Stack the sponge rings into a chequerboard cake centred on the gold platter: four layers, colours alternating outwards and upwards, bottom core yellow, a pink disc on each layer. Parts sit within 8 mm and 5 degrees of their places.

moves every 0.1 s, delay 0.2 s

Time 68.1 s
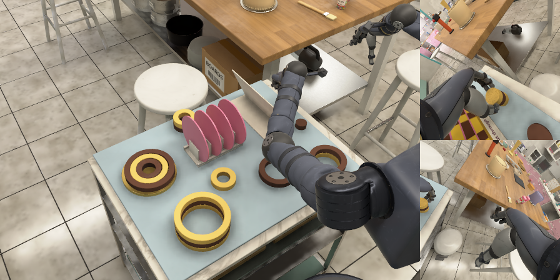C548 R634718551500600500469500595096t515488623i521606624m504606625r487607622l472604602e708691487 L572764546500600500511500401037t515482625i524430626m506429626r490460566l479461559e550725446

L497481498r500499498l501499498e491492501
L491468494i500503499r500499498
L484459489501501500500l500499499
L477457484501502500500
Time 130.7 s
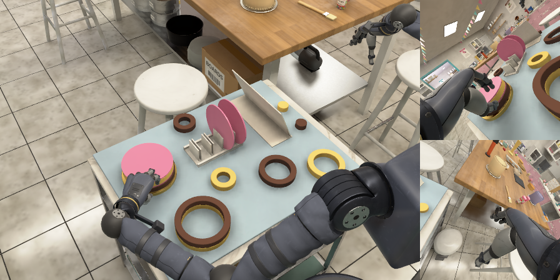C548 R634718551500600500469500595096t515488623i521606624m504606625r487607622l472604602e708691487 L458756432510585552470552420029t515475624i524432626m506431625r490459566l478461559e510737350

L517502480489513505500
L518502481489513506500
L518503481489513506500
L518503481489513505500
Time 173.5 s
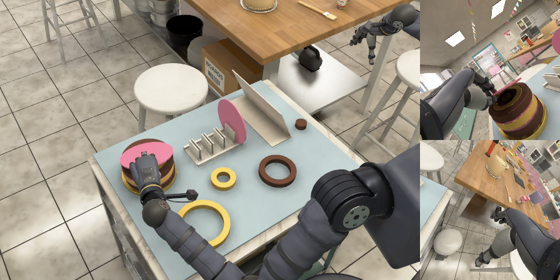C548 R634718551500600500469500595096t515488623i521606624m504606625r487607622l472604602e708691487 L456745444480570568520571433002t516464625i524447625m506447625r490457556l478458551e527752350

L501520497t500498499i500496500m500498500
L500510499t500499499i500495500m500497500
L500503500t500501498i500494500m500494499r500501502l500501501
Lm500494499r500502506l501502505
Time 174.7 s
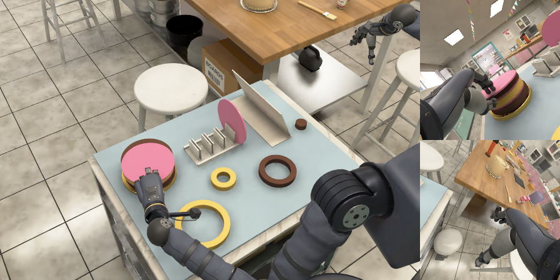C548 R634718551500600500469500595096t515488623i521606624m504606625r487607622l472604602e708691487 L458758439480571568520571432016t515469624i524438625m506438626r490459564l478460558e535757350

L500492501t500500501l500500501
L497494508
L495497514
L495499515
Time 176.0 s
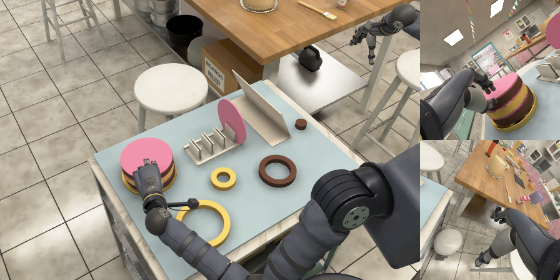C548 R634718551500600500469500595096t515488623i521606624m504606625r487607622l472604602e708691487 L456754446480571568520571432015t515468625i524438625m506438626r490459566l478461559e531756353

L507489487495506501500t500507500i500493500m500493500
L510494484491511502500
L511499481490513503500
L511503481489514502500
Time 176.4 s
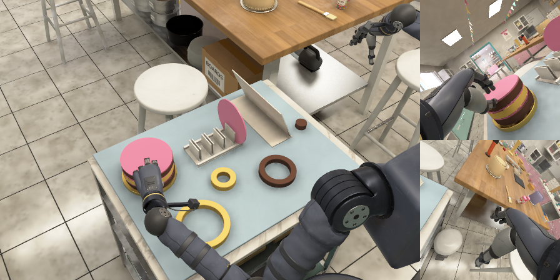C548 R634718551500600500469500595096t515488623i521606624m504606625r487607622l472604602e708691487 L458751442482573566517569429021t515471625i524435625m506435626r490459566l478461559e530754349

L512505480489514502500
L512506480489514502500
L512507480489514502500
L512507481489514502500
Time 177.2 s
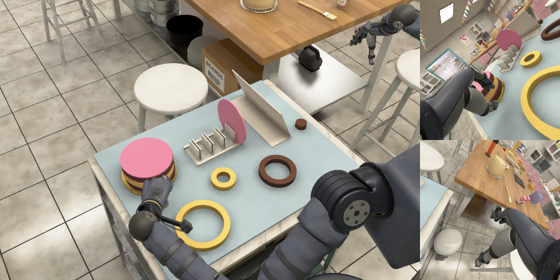C548 R634718551500600500469500595096t515488623i521606624m504606625r487607622l472604602e708691487 L469756425498590543479542412029t515475625i524431625m506431626r490459566l478461559e522742338

L512509482488514502500
L512509482488514502500e493484491
L513510482489514502500e494485492
L513510482489513502500e495487493
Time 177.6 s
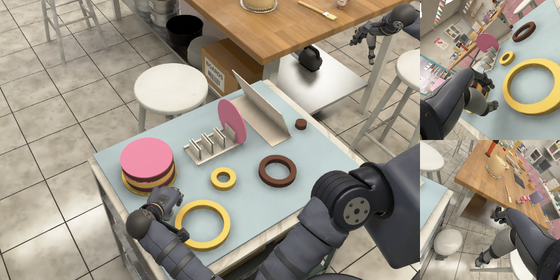C548 R634718551500600500469500595096t515488623i521606624m504606625r487607622l472604602e708691487 L473759417501595530462528412029t515475625i524431625m506431626r490459566l478461559e519736334

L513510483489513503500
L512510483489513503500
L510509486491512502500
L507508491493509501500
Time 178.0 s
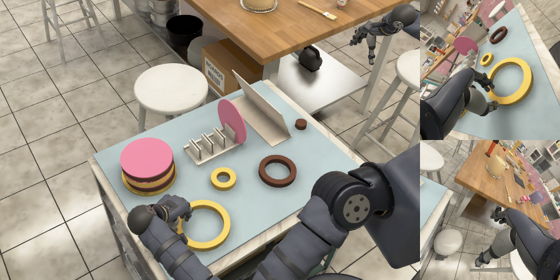C548 R634718551500600500469500595096t515488623i521606624m504606625r487607622l472604602e708691487 L479764408502599513444512418029t515475625i524431625m506431626r490459566l478461559e517731331

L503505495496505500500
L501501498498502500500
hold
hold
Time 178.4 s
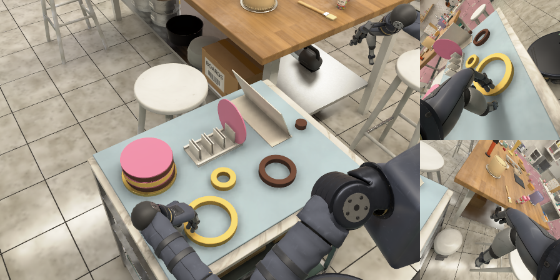C548 R634718551500600500469500595096t515488623i521606624m504606625r487607622l472604602e708691487 L483767403500600501431501427029t515475625i524431625m506431626r490459566l478461559e515728330

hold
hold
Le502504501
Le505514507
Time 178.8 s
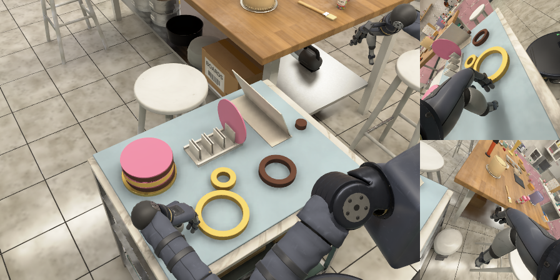C548 R634718551500600500469500595096t515488623i521606624m504606625r487607622l472604602e708691487 L483767402500600500431500428029t515475625i524431625m506431626r490459566l478461559e515727330

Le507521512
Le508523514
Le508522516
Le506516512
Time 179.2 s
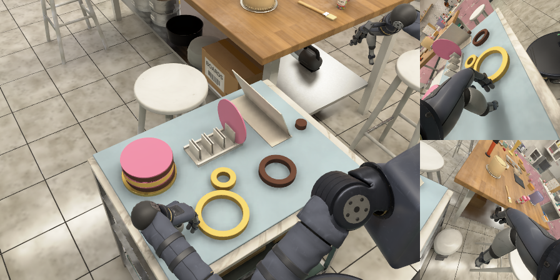C548 R634718551500600500469500595096t515488623i521606624m504606625r487607622l472604602e708691487 L483767402500600500431500428029t515475625i524431625m506431626r490459566l478461559e517733333

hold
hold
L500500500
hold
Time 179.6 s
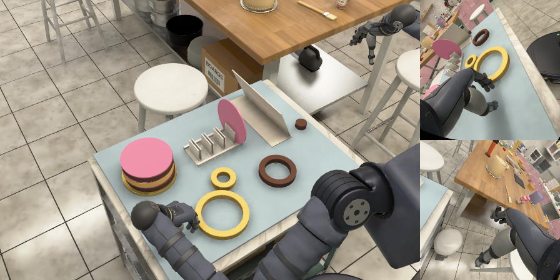C548 R634718551500600500469500595096t515488623i521606624m504606625r487607622l472604602e708691487 L483767402500600500431500428029t515475625i524431625m506431626r490459566l478461559e519739337

hold
L505496505500502500500e497494496
L511493510500505500500e492486493
L521495519500508500500e488480492
L529500526500510500500e489486499
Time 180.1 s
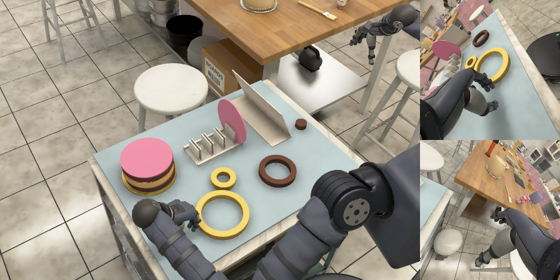C548 R634718551500600500469500595096t515488623i521606624m504606625r487607622l472604602e708691487 L484767404500600500429500429029t515475625i524431625m506431626r490459566l478461559e518738337

L526504523500509500500e493496505
L516505516501507500500
L507504507
L502501502
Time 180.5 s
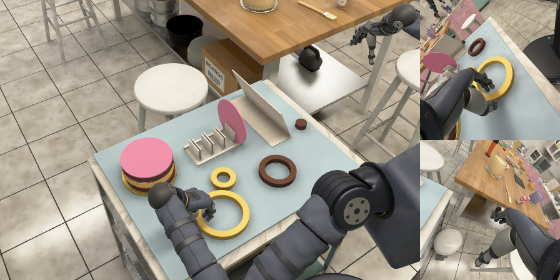C548 R634718551500600500469500595096t515488623i521606624m504606625r487607622l472604602e708691487 L494767413500600499421500439029t515475625i524431625m506431626r490459566l478461559e514732336

hold
hold
L500506500
L500513500t500494500i500504500m500505500
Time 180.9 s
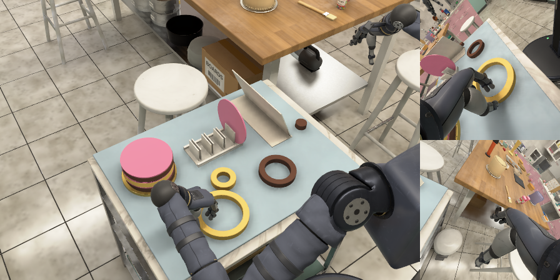C548 R634718551500600500469500595096t515488623i521606624m504606625r487607622l472604602e708691487 L496767414500600500419500441029t515475625i524431625m506431626r490459566l478461559e514733337

L500515500t500493500i500505500m500506500
L501514500t500493500i500505500m500506500
L501510500t500494500i500505500m500506500
L500506500t500499500i500505500m500506500
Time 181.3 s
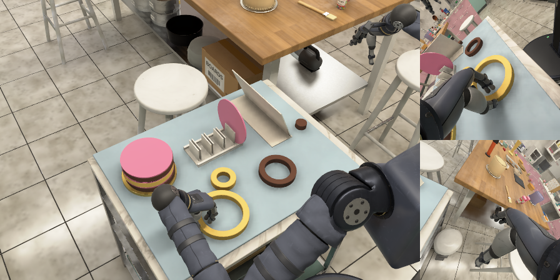C548 R634718551500600500469500595096t515488623i521606624m504606625r487607622l472604602e708691487 L496773414500600500419500441019t515470625i524435625m506436626r490459566l478461559e514734337

Li500505500m500501499
Lt500501499i500506500
Lt501496499i500501500m500503499
Lt501490498i499503499m500506499r500500499l501500499
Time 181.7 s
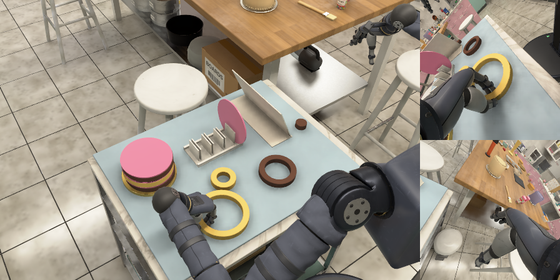C548 R634718551500600500469500595096t515488623i521606624m504606625r487607622l472604602e708691487 L496775414500600500419500441015t515469625i524440626m506439626r490459566l478461559e515735337

L500499500t502485496i499504498m500508498r500500497l501500497
L500491500t502483495i498507497m499508497
L500480500500499500500m499509496r500500497
L496465502500496500500r500500497l501500498
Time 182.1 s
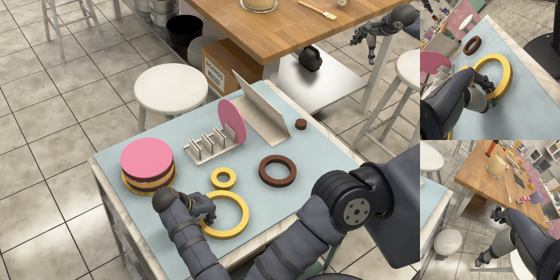C548 R634718551500600500469500595096t515488623i521606624m504606625r487607622l472604602e708691487 L496775414500600500419500441012t515468625i524441626m507440626r490459564l479461558e515735337

L491454506500492500500i499508497l501499498
L483453512500488500500t501486496r500500497l500499498
L475458518500485499500l500500498
L466465523500484500500m500510496r500499497l500500498
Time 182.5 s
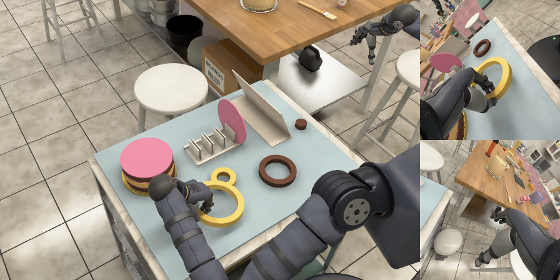C548 R634718551500600500469500595096t515488623i521606624m504606625r487607622l472604602e708691487 L493758416500600500425500434011t515466624i523440626m506440626r490460561l479460555e512732338

L461472526500485500500
L458480528500485500500e476468519
L457486529500485500500r500499498l500499499
L460492528501487500500
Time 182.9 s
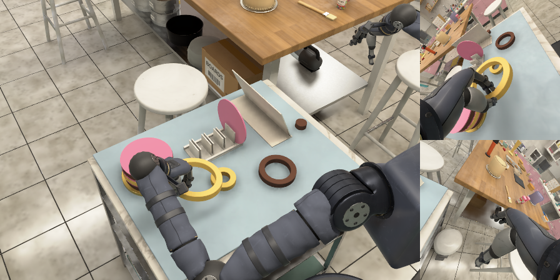C548 R634718551500600500469500595096t515488623i521606624m504606625r487607622l472604602e708691487 L478744426501600500442500419010t515466624i524441625m507441626r490459558l479460553e502722346

L463496526501488501500
L466499523501489501500
L469500519501489501500
L471501517501490501500
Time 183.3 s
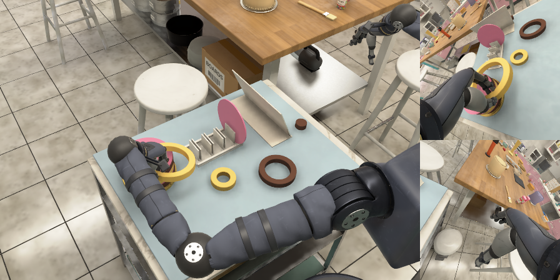C548 R634718551500600500469500595096t515488623i521606624m504606625r487607622l472604602e708691487 L461741438501600499459500409010t515466624i524441625m507441626r490458556l478459552e494707354

L474503518501491501500e498516531
L478503517501493501500
L484504514500494501500
L492502507t499487496m499510495r499499499l500499499
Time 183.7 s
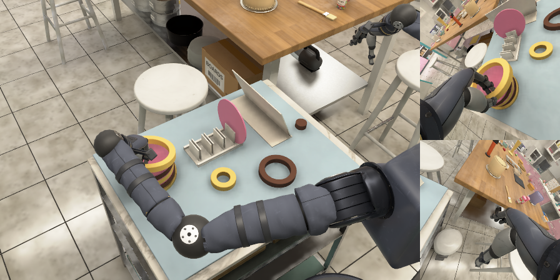C548 R634718551500600500469500595096t515488623i521606624m504606625r487607622l472604602e708691487 L449742445501600500473500404010t516466624i524441625m507441626r490458556l478459552e491707365

hold
hold
hold
L501506501
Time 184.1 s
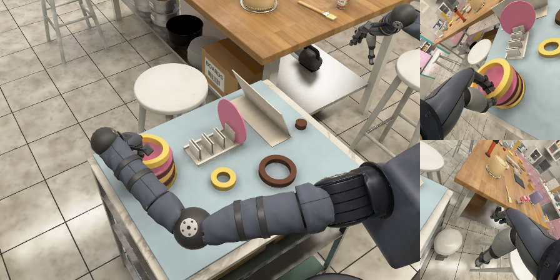C548 R634718551500600500469500595096t515488623i521606624m504606625r487607622l472604602e708691487 L446742448500600500477500403009t515465624i524441625m507441626r490457556l478458551e491709371

L502512501
L502515500
L501515500t500490497i499505498m499508496
L501513500t500497499i500502500m500503499
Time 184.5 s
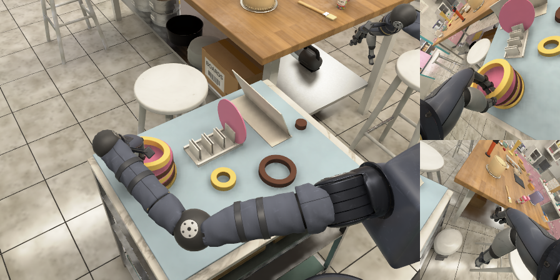C548 R634718551500600500469500595096t515488623i521606624m504606625r487607622l472604602e708691487 L446745448500600500476500403009t515465624i524441625m507441626r490457555l478458551e492710371

L500510500t500501500i500499500m500499500
L500507500t500502500i500498500m500497500
Lt500503500i500496500m500496500
L501501500t500504500i500495500m500496500
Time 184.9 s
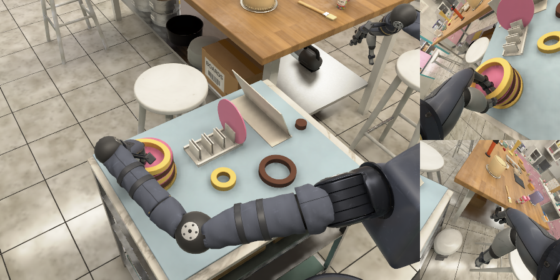C548 R634718551500600500469500595096t515488623i521606624m504606625r487607622l472604602e708691487 L446751448500600500476500403011t515467624i524441625m507441626r490457555l478458551e492712371

Lt500507500i500492500m500492500r500501504l501502503
Ll501503505
Lr500502507l500501503
Lr500501503l501502503
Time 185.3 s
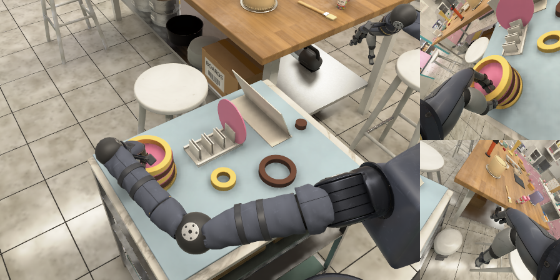C548 R634718551500600500469500595096t515488623i521606624m504606625r487607622l472604602e708691487 L446752448500600500476500403024t515473624i524434625m507433626r490458557l478459552e492713371

L500498499m499500499r500500502l501502503
L500492499r500500502
L502485500l500500502
L515481502500503500500r500500502
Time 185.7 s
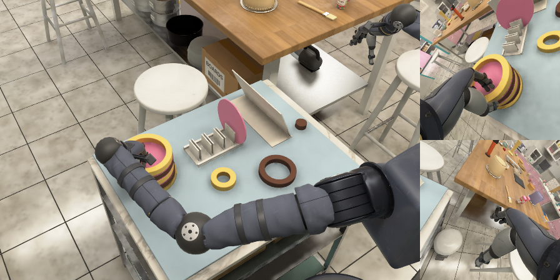C548 R634718551500600500469500595096t515488623i521606624m504606625r487607622l472604602e708691487 L446751448500600500476500403029t515475624i524431625m506431625r490459562l479462557e492712370

L530482504500507500500r500500502l500499501
L542490505500509500500r500500502
L550499506500510499500l501499501
L553505506500510499500
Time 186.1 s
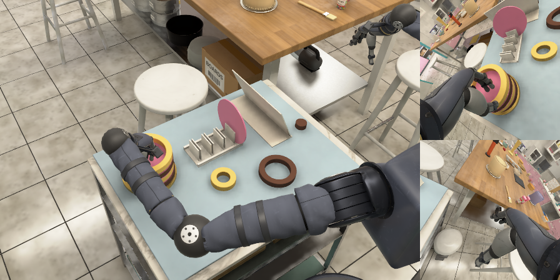C548 R634718551500600500469500595096t515488623i521606624m504606625r487607622l472604602e708691487 L455744449499600500470500405029t515475624i524431625m506431625r490459565l478461558e492710367

L553508506500510499500
L552510506500510499500
L552511507500510499500e503505494
L551512506500510500500
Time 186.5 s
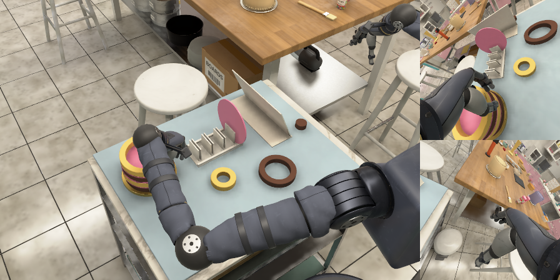C548 R634718551500600500469500595096t515488623i521606624m504606625r487607622l472604602e708691487 L478746452500600500456500410029t515475624i524431625m506431625r490459566l479461559e493710360

L551513506501510500500
L552514506501510499500
L551515506500510499500
L550515507500510499500
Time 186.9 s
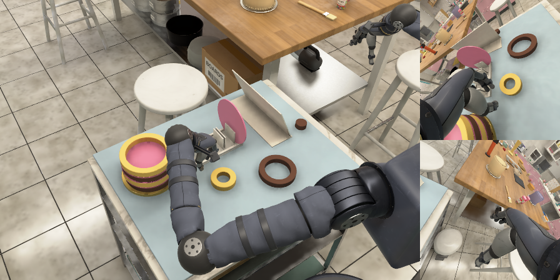C548 R634718551500600500469500595096t515488623i521606624m504606625r487607622l472604602e708691487 L500752454499600500443500418029t515475624i524431625m506431625r490459566l479461559e494713359

L550515507500510499500
L551516506500510500500
L551516506500510500500
L549516506500510499500
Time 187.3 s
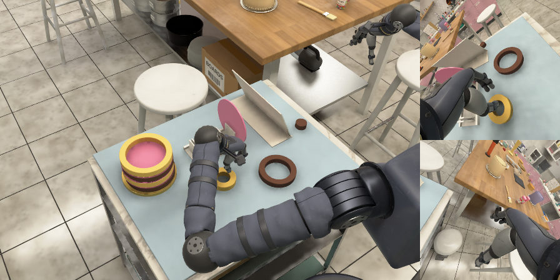C548 R634718551500600500469500595096t515488623i521606624m504606625r487607622l472604602e708691487 L522758457500600500431500428029t515475624i524431625m506431625r490459566l479461559e496721363

L546516506501509499500
L535514504501507500500
L522510502500505500500
L511505501500503500500
